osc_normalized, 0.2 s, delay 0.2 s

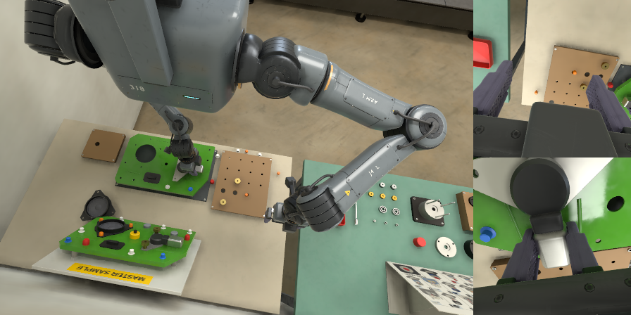R 72 12 74, -1 13 -99, -100 -2 0, 36. L 280 369 320, 0 0 -100, 0 -100 0, 94. Base. Camera 451 206 1135, -40 -2 -92, -17 98 5

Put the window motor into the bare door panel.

[-0.001, -0.006, -0.029, 0.000, 0.000, 0.000, 0.98, 0.000, 0.000, 0.000, 0.000, 0.000, 0.000, -1.00, 0.000, 0.000, 0.000]
